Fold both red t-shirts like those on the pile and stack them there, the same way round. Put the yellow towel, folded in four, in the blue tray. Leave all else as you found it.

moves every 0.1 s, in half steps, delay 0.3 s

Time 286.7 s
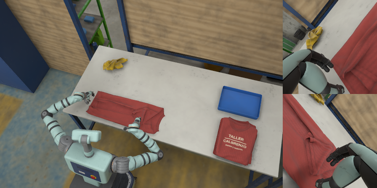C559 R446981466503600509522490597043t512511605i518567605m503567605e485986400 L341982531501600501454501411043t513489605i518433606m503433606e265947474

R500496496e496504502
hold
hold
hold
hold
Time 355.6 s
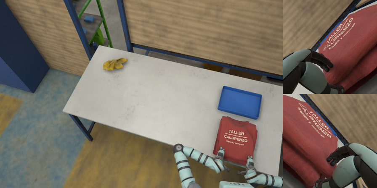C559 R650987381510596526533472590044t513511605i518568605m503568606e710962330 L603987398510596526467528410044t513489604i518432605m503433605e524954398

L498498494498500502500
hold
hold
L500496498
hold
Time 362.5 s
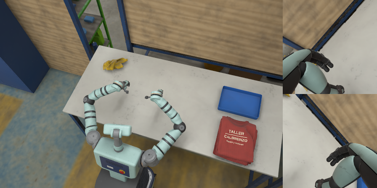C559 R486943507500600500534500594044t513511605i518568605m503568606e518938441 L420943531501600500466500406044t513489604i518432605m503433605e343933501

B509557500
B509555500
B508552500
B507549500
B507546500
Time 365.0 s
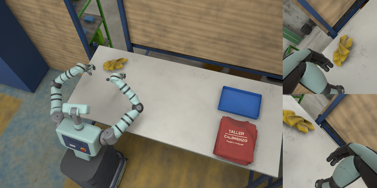C559 R416946551501600502534498594045t513511605i518568605m503568606e448942481 L348949580501600499466500406045t513489604i518432605m503432605e276940540

R500520528504500498500t500499500i500501500 L486546571t500501500i500499500m500499500
R500520528506500498500 L486546571
R500518528 L488544567502498502500
R501514522504500498500 L491534554
R499508512 L494522536
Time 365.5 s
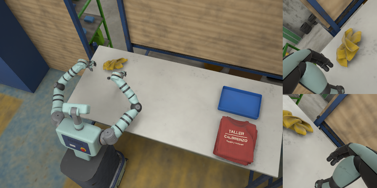C559 R416952560502600505534494594047t512510605i518569605m503569606e445948484 L345963601500600499466499406046t512490604i518431605m503431605e280949541

R500500504 L495508516
hold
R500496496
hold
hold
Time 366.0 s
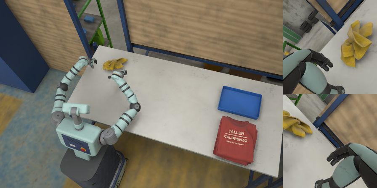C559 R416955566503600508534492594047t512509605i518569605m503569606e443950486 L343970612499600499466499406047t512490604i518431605m503430605e284951542

hold
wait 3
L500498496500502500500
L502500494502508500500
L508506492504520502500
L517512491506532506500
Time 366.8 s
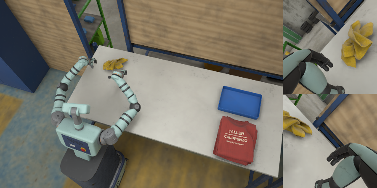C559 R416955565503600508534492594047t512509605i518569605m503569606e443950486 L343970612499600500466500406047t512490604i518431605m503430605e284951542

L525518487510544509500
L529522486515556511500
L533524486519564511500
L535524488525568510500e504524498
L539522488533572510500e500524496
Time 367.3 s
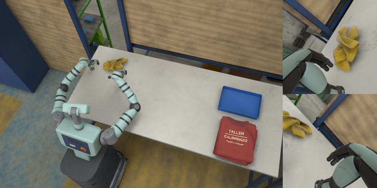C559 R416955565503600508534492594047t512509605i518569605m503569606e443950486 L347974611495600507440503420047t512490604i518431605m503430605e284954541

L539522488540572508500e502530496
L539518490544570507500e502532494
L536512494550564505500e502532494
L534508494552556503500e502530494
L530504496550550503500e502528494
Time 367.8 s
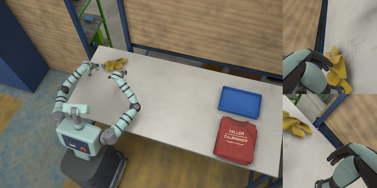C559 R416955565503600508534492594047t512509605i518569605m503569606e443950486 L359982609503590543402511484047t512490604i518431605m503430605e283963540

L524500495548542503500e504526494
L520498497542532500500e502522494
L516494499536524500500e504516496
L510496497526516500500e504514496
L506494496516508499500
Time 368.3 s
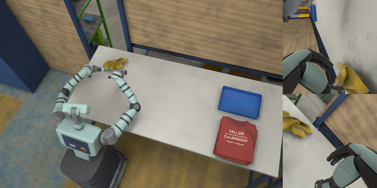C559 R416955565503600508534492594047t512509605i518569605m503569606e443950486 L367983609525566571404506528047t512490604i518431605m503430605e282969539

hold
hold
L507512516t500499500i500501500m500502500
L516528535t500497500i500503500m500503500
L520532541500502502500t500496500i500502500m500501500
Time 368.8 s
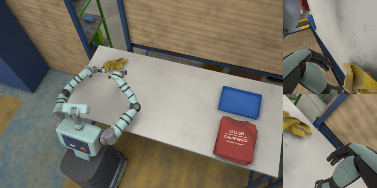C559 R416955565503600508534492594047t512509605i518569605m503569606e443950486 L369982610533553578408500539047t512490604i518431605m503430605e282972538

L520528541t501491500i500505500m500502500
L518528541t500497500i500503500m500503500
L516528537502498500500t500496500i500504500
L511516517t500501500i500501500
L504502500m500501500
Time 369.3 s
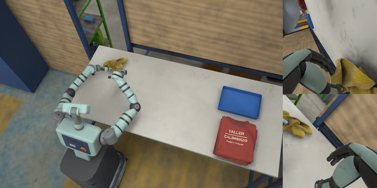C559 R417955566503600508534492594047t512509605i518569605m503569606e443950486 L374991622534553578408500540037t513484604i518435605m503433605e298970538

hold
hold
hold
hold
L496496492
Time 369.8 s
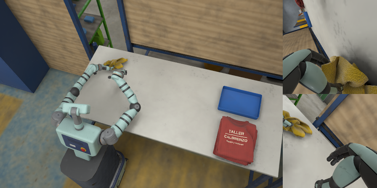C559 R416955565503600508534492594047t512509605i518569605m503569606e443950486 L376993625533553578408500539036t513485604i518436605m503435605e305967537

L495494490
hold
hold
hold
hold
hold
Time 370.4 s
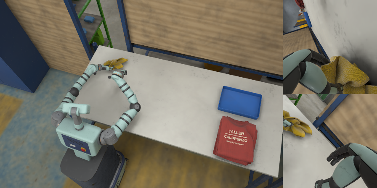C559 R416955565503600508534492594047t512509605i518569605m503569606e443950486 L376993625533553578408500539036t513485604i518436605m503436605e304968538

Li500501500m500501500
Lt500496500i500505500m500505500
hold
Li500505500m500505500
Lt500497500i500506500m500505500
Lt500497500i500506500m500505500
Lt500497500i500506500m500505500
Lt500497500i500506500m500505500
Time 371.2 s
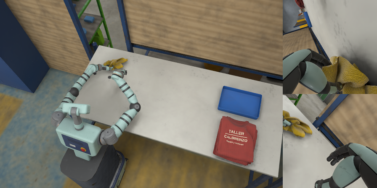C559 R417955565503600508534492594047t512509605i518569605m503569606e443950486 L376993624533553578408500539029t513482604i518440605m503440605e304968538

Lt500496500i500506500m500505500
Li500506500m500505500
Lt500496500i500506499m500505500
Lt499496500i500507499m500505500
Lt499496500i500506500m500505500
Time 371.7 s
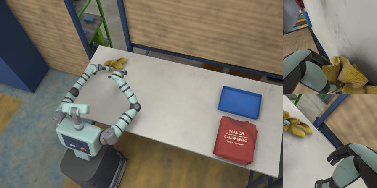C559 R417955565503600508534492594047t512509605i518569605m503569606e443950486 L376993624533553578408500539017t513478604i518449606m503447605e304968538

Lt500496500i500505500m500505500
Lt500495500i500506499m500505500
Lt500495500i500506498m500505500
Lt500494500m500505500
Lm500505500
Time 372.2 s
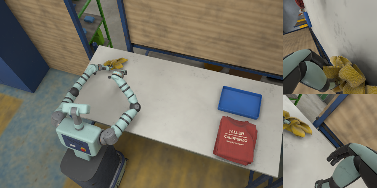C559 R417955565503600508534492594047t512509605i518569605m503569606e443950486 L376993624533553578408500539005t513473605i518456606m503455605e304968538

Lt501491498i498506498m500502499
Lt501484495i498511496m501505497
Lt502478492i497515493m501507496
hold
hold
